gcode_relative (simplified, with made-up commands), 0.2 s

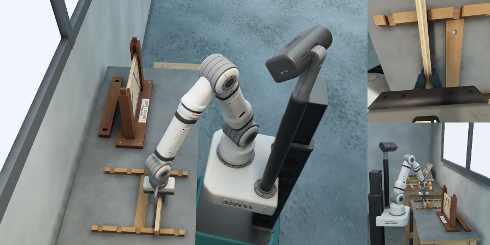R 318 291 34, 0 0 -100, 99 16 0, 13. Base. Camera 109 902 1242, 13 -63 -76, -98 -21 1

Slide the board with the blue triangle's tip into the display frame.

G91 G1 X0.0 Y0.0 Z14.3 A0.0 B0.0 C0.0 S1.4
